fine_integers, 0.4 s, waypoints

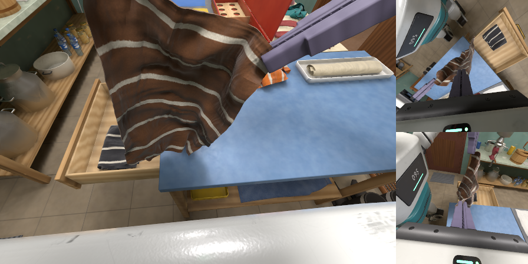R 320 -115 1135, 11 77 -63, 99 -9 6, 2. L 343 84 1212, 9 -28 -96, 58 80 -17, 1. Base. Head -5 56. Camera 141 -6 1249, 56 -5 -83, -9 -100 0
32001,-11467,113522,-17775,-16664,-8963,191,34259,8411,121242,8801,28107,-3549,121,0,0,0,-875,9767

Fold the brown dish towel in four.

31684,-12027,116096,-18367,-17665,-8147,0,33170,9180,121132,10726,26967,-3883,0,-1,1,-4,-877,9764
